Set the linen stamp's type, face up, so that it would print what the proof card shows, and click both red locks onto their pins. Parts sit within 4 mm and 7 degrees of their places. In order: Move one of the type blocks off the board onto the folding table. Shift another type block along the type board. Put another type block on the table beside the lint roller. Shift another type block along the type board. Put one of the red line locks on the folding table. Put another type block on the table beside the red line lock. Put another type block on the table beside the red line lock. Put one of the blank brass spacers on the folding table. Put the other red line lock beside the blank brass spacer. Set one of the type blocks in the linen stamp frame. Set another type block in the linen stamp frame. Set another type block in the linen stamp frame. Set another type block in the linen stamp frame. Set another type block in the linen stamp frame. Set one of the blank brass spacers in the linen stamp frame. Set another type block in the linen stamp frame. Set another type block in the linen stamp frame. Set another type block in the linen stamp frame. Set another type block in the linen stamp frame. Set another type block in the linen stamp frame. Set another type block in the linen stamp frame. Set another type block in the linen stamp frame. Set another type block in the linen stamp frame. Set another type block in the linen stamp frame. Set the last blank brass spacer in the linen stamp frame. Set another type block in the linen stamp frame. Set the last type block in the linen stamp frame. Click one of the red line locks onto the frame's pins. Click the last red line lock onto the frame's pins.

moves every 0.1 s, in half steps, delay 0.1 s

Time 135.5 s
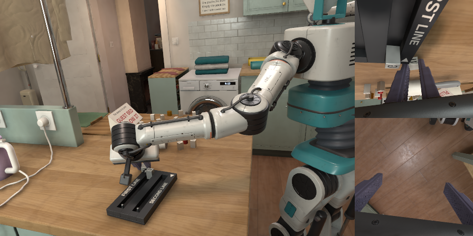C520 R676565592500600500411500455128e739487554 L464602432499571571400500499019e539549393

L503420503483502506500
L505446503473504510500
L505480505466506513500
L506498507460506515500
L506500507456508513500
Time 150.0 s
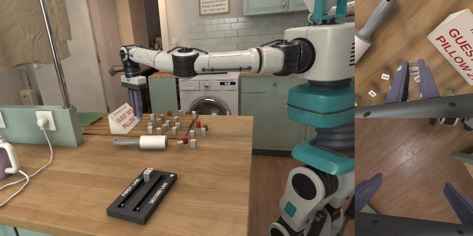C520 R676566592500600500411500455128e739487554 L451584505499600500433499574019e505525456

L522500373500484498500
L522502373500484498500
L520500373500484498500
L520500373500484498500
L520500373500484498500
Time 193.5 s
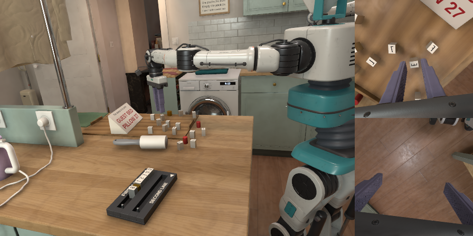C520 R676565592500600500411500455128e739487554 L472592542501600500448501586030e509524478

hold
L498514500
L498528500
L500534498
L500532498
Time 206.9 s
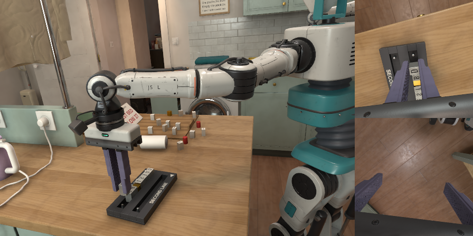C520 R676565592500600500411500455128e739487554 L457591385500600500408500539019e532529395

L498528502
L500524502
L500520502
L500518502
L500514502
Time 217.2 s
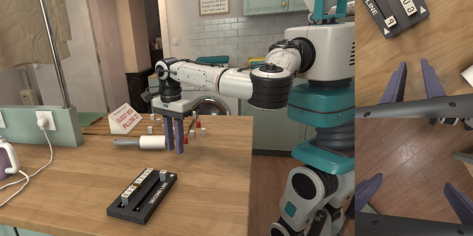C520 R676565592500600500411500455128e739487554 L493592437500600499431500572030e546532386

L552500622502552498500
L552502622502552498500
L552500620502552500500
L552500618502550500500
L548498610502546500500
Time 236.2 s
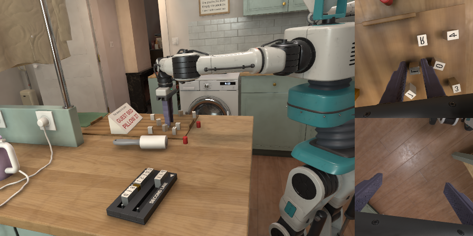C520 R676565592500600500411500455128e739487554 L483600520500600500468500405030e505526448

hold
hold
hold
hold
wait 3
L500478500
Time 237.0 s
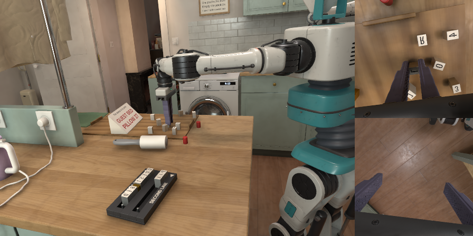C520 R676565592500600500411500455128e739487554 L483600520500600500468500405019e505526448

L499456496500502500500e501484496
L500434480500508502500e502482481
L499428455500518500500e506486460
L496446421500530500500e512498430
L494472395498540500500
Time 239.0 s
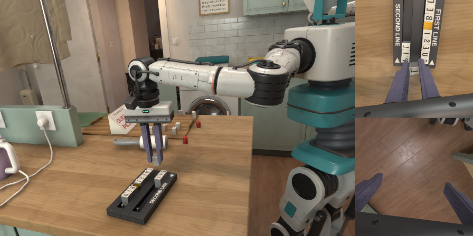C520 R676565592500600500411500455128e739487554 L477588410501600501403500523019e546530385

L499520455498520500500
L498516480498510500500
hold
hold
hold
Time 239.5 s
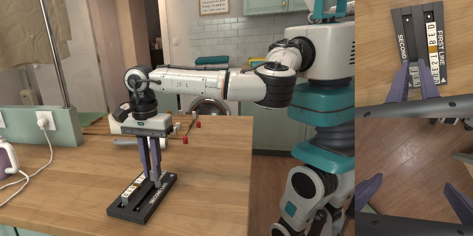C520 R676566592500600500411500455128e739487554 L476591399500600500408500540019e549531384

hold
L500512502
L500524502
L500528500
L500524502
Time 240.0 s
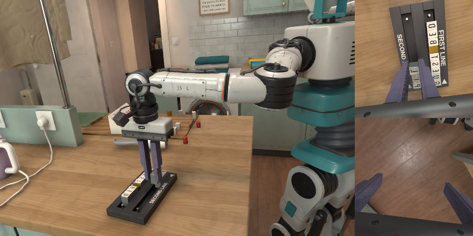C520 R676565592500600500411500455128e739487554 L476594399500600500408500540019e549532384

L500520502
L500518502
L500514502
L500510502
hold
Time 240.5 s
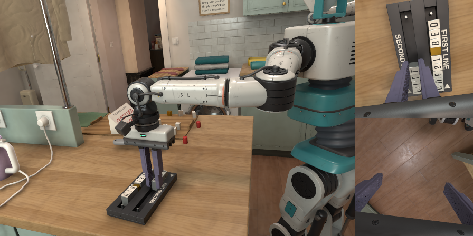C520 R676565592500600500411500455128e739487554 L476599399500600500408500539019e550533384

hold
L500500502500500500511
hold
hold
hold
hold
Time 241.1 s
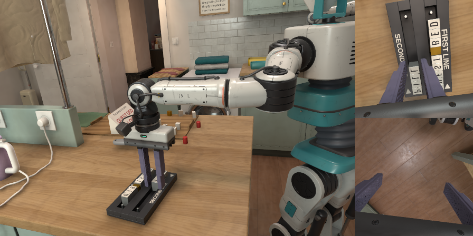C520 R676565592500600500411500455128e739487554 L476600400500600500408500539030e550533384

hold
L500480500
L502460502
L517462515500494500500
L538476533500488500500
L565488558500480500500e541508483
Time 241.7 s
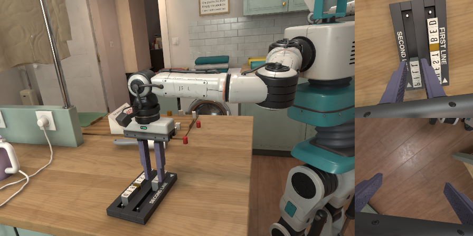C520 R676565592500600500411500455128e739487554 L478594401500600500407500538030e551532383

L588496579500474498500e546518484
L597498592502470498500
L597500600502466498500
L589502604502464498500e510508498
L578502606502464498500e485506505
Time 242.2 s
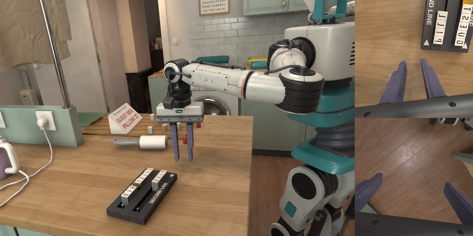C520 R676565592500600500411500455128e739487554 L500592422499600499401499514030e562534380

L559502606502466498500e459478511
L543502605502466498500e438468517
L523502608502464498500e413482533
L504500607502464500500e398494550
L486500607502466500500e395494563
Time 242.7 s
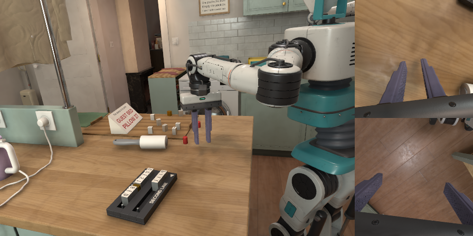C520 R676566592500600500411500455128e739487554 L515592451499600499402499480030e548530384

L467500607502466500500e394492580
L447500607502464500500e401490591
L433500608502464500500e412492596
L419500609502466500500
L410500607502466500500
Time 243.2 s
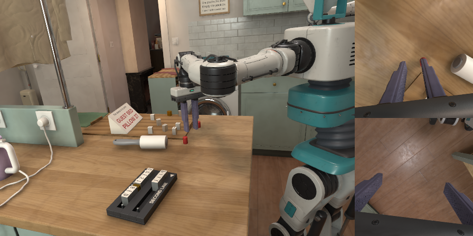C520 R676565592500600500411500455128e739487554 L504592480500600499414500449030e520528407

L407498600500468502500
L410496589501472504500
L434496563503480503500
L456498536502488502500
L477498515500494502500
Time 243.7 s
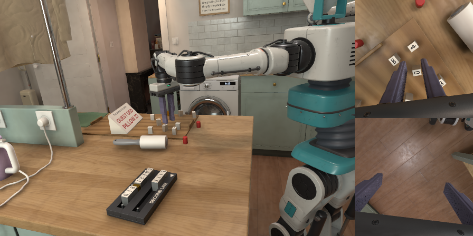C520 R676566593500600500411500455128e739487554 L481592506501600500431500428030e507526437

hold
hold
hold
hold
L500514500
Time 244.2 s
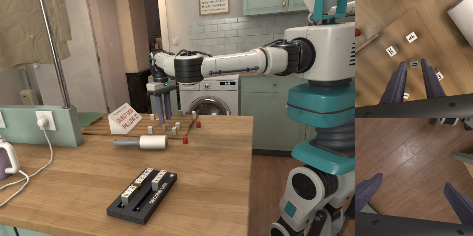C520 R676565592500600500411500455128e739487554 L480591507500600500432500426030e507526438

L500528498
L500536498
L500534500
L500524500
L500512500
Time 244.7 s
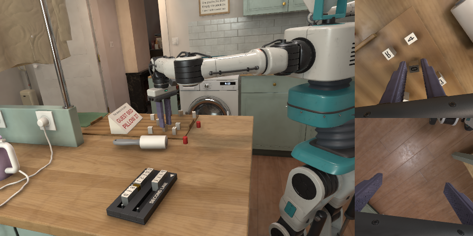C520 R676565592500600500411500455128e739487554 L480599507500600500432500426030e507528438

hold
hold
L500500500500500500470
hold
hold
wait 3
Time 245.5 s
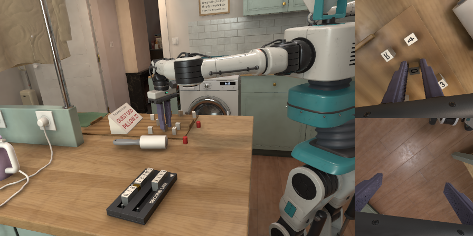C520 R676565592500600500411500455128e739487554 L479600507500600500432500426019e507528438

hold
hold
L500482500
L499458496
L498432482500504500500
L500420461500512500500
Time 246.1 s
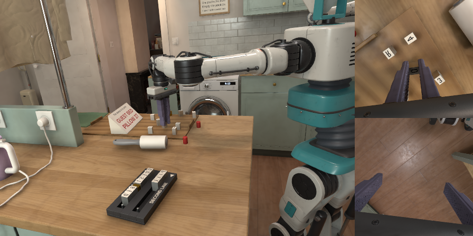C520 R676565593500600500411500455128e739487554 L479591506500600500431500427019e507527436

L498442433500522500500
L496476405500530500500
L494494387500534498500
Re500500500 L495500378500538498500e544512411
L496500376500540500500
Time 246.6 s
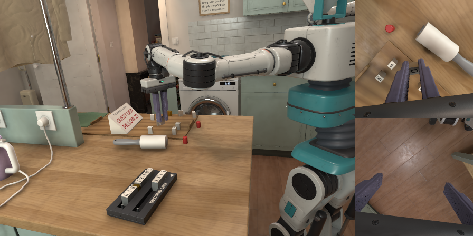C520 R676565592500600500411500455128e739487554 L478583483500600500416500446019e513526420

L496500376498540500500
L494500377498540500500
L494500377498540500500
L494500375498540500500e558512445
L496504376498540498500e557504451
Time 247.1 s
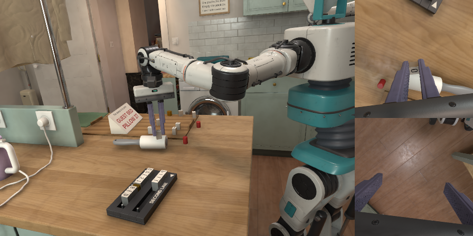C520 R676565592500600500411500455128e739487554 L477583449500600501402500481019e528529399

L494510377500540500500e558490455
L494518377500540500500
L494520377498540500500
L495516378498538500500
L495508389498536502500
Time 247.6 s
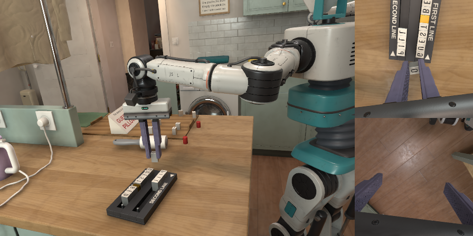C520 R676565592500600500411500455128e739487554 L475587415501600500402500519019e543529387

L496504403498532502500
L498510431498522500500e513504493
Re500500498 L498518462500514500500e503510497
L499512484
hold
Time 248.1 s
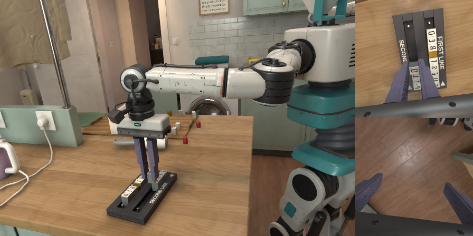C520 R676565592500600500411500455128e739488553 L474590395500600501408500539019e548530384

L500502500498500500500
hold
L500502502
L500512502
L500524502
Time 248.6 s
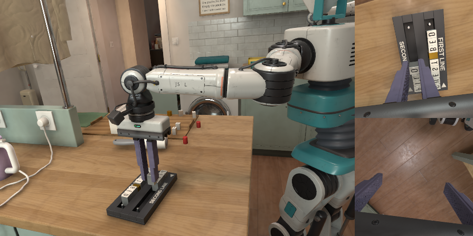C520 R676565592500600500411500455128e739487554 L474592395500600500408500540019e548530384

L500526502
L500524502
L500522502
L500518502
L500514502
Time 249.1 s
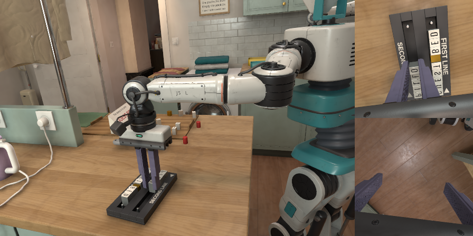C520 R676565592500600500411500455128e739487554 L474598395500600500408500539019e549531384

L500510502
hold
hold
hold
L500500500
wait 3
L500500500500500500511
hold
hold
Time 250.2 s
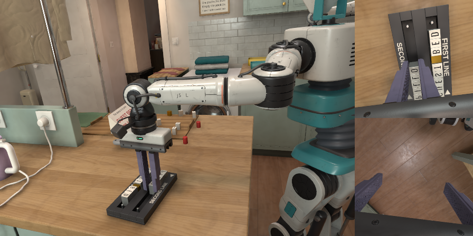C520 R676565592500600500411500455128e739487554 L474599396500600500408500539019e549532384

hold
hold
hold
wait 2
L500482502
L503466505
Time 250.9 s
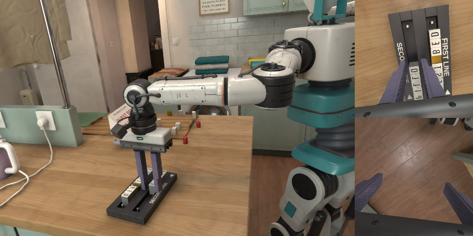C520 R676565592500600500411500455128e739487554 L474599396500600500408500539030e549532384

L512466518500498500500
L522474534500494500500
L538486562500490500500
L553496585500486500500
L564500601502484498500e515512495
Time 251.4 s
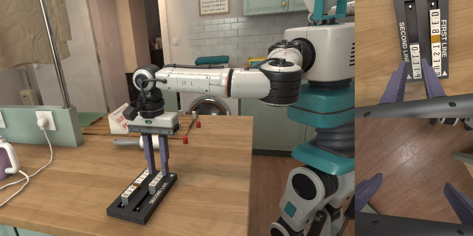C520 R676565592500600500411500455128e739487554 L481592406499600500406499534030e552530383

L568502610502484498500
L565502615502484500500
L561500616502482500500
L555500617502482498500e461504517
L552502618502482498500e443506529
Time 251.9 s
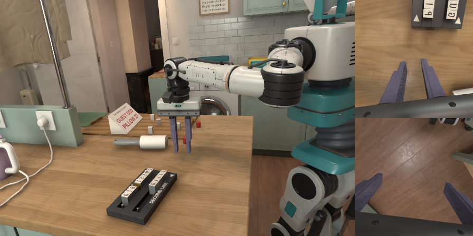C520 R676566592500600500411500455128e739487554 L498592436499600500402499519030e553530382

L544502620502482498500e430502537
L537500619502482498500
L530500620502482500500
L523500620502482500500
L516500621502482500500
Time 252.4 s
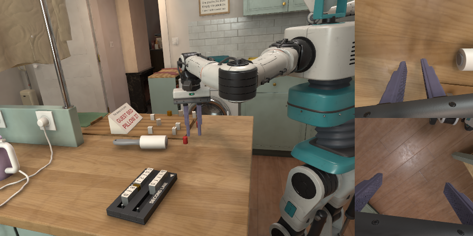C520 R676565592500600500411500455128e739486554 L509592469499600500400499502030e533529395

L507500621502482500500e416494604
L501500622502482500500
L495500622502482500500
L487500623502482500500
L481500625502484500500
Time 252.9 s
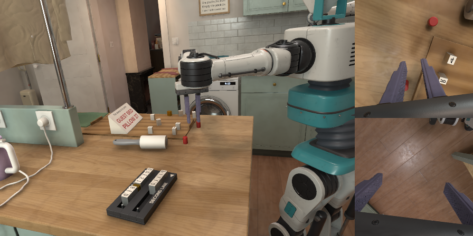C520 R676565592500600500411500455128e739487554 L510592502500600499401500485030e511527424

L476498626502484500500e475490624
L470498627500482502500e486490626
L463498626500482502500e497492623
L461500625502484502500e509492619
L461496617502484502500e518498613
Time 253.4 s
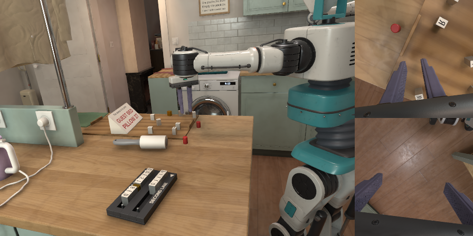C520 R676566592500600500411500455128e739487553 L502592540501600499406501467030e506524466

L464494600503486503500e523500599
L474498569503490503500e520498575
L482498543
L490500519502498502500
hold
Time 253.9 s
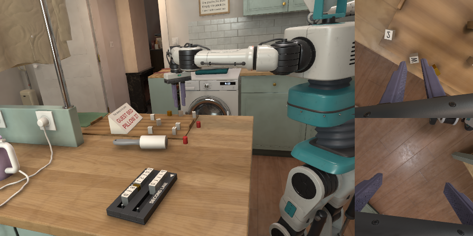C520 R676565593500600500411500455128e739486554 L496591557500600500408500460030e511524483

L496500499
hold
L498502500
L500514500
L500528498
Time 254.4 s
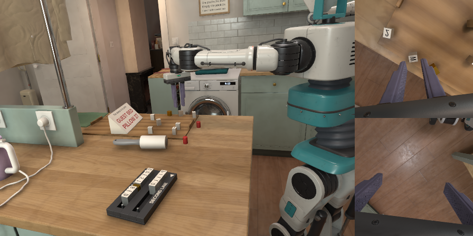C520 R676565592500600500411500455128e739487554 L496592558500600500409500459030e511524484

L500534498
L500532500
L500522500
L500512500
hold
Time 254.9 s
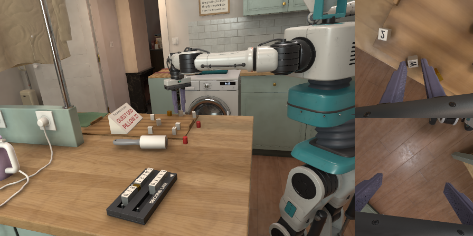C520 R676565592500600500411500455128e739487554 L496599557500600500409500460030e511528484

hold
L500500500500502500470
hold
hold
hold
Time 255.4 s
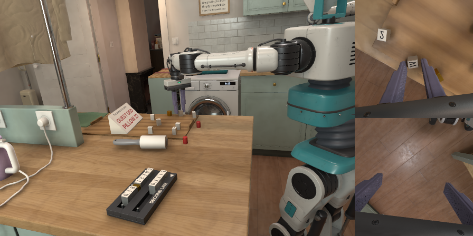C520 R676565592500600500411500455128e739487554 L496600557500600500408500460024e511528484

hold
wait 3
L500478500
L499456496500498500500
L497444476500490500500
L494446452500480500500
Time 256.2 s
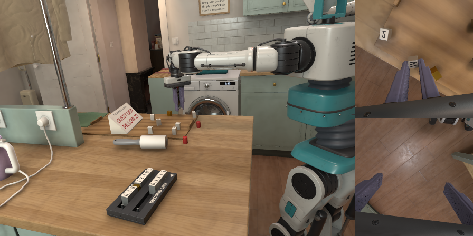C520 R676565592500600500411500455128e739487554 L496595557500600500408500460019e511526483

L489466420500468498500e478484423
L485490393500456498500e477494392
L484500375500450498500e483500381
L482498367498448498500
L482486367498448498500
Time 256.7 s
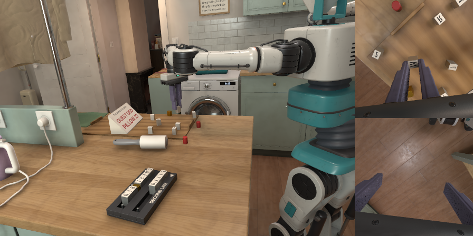C520 R676566592500600500411500455128e739487553 L492588530500600501430500429019e505524452

L482476367498446498500
L484478366500446498500
L484488366500446500500
L482496367498446500500
L480498367498446498500
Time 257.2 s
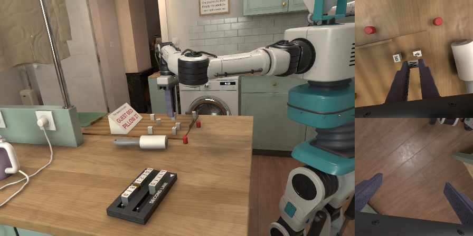C520 R676565592500600500411500455128e739487554 L487584497499600501469501405019e510526425

L480500367498448498500
L482500367498448498500e559518420
L482500369500448500500e564522425
L482500369500446500500
L482500369498446500500e563496442
